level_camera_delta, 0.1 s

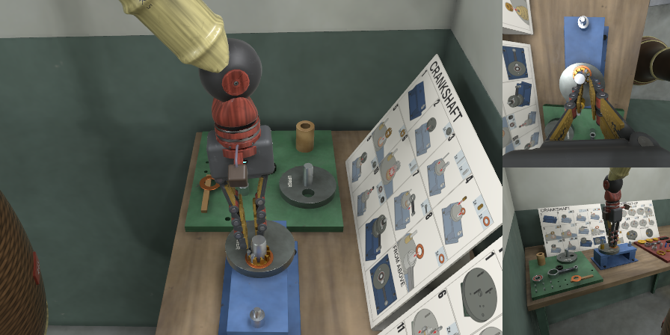R -26 614 577, 6 99 -9, -100 5 -4, 13. Camera 743, -3 64 77, 100 4 0

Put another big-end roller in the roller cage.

R499475505500500500500
